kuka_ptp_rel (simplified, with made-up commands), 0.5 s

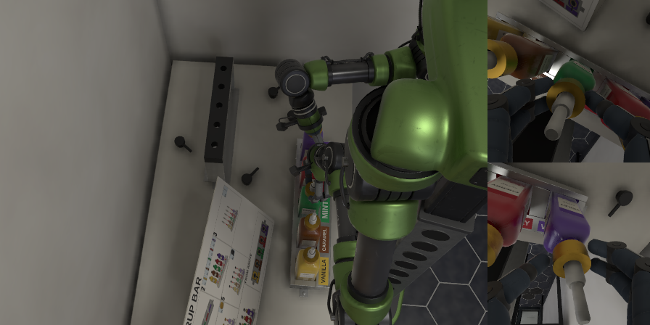R joints -25 -22 117 34 -112 93, 217 -117 187, -16 -24 -96, 59 -80 10, 41, tips 0 -29 145, 12 29 146, -12 29 147. L joints -72 -33 125 -17 -64 -163, 181 49 187, 5 21 -98, 56 -81 -15, 32, tips 0 24 145, 12 -24 147, -12 -25 146. Torso joints 837. Base. Camera 176 617 1548, 13 -39 -91, -96 -29 -1

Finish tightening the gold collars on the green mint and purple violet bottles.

R: PTP_REL {A1 0.08, A2 -0.15, A3 0.08, A4 0.08, A5 0.23, A6 0.26}
R: GRIP(31.1)
R: SET_thumb({thumb_x 0.0, thumb_y 5.6, thumb_z 0.0})
R: SET_index({index_x 0.0, index_y -6.3, index_z 0.0})
R: SET_middle({middle_x 0.0, middle_y -1.3, middle_z -0.4})
L: PTP_REL {A1 -0.71, A2 1.03, A3 -0.48, A4 -4.15, A5 -3.50, A6 9.35}
L: GRIP(35.6)
L: SET_thumb({thumb_x 0.0, thumb_y 12.1, thumb_z 2.7})
L: SET_index({index_x 0.0, index_y -11.3, index_z 2.3})
L: SET_middle({middle_x 0.0, middle_y -10.2, middle_z 2.3})
